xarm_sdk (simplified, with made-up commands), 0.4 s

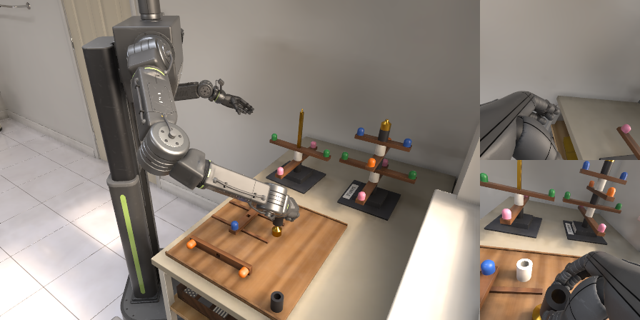R 423 -351 96, -20 40 -89, 90 44 -1, 24, tips 12 20 105, 20 55 105, 5 57 105, -8 34 50, -18 33 45. L 370 258 200, 61 -61 -51, -63 -76 15, 81, tips 13 10 103, 18 -89 104, 3 -90 105, -11 -90 102, -24 -88 86. Base. Camera 257 -1151 742, 5 87 -49, 100 -6 -1
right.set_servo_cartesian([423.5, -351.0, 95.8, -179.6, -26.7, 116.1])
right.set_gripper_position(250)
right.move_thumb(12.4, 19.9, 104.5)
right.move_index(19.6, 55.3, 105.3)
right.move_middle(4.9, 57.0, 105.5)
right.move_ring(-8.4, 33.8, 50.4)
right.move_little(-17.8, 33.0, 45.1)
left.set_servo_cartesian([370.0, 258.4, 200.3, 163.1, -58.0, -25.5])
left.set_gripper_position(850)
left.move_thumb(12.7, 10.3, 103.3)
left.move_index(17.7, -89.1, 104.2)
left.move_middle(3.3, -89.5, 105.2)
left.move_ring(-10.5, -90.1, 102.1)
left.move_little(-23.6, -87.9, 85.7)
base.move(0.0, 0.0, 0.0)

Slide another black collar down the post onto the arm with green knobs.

right.set_servo_cartesian([466.7, -262.6, 166.7, -180.3, -26.8, 119.1])
right.set_gripper_position(92)
right.move_thumb(14.5, 36.7, 100.4)
right.move_index(18.7, 47.6, 103.5)
right.move_middle(4.6, 48.4, 102.3)
right.move_ring(-8.4, 34.8, 48.4)
right.move_little(-17.8, 34.0, 43.6)
left.set_servo_cartesian([370.1, 258.5, 200.3, 163.1, -58.0, -25.5])
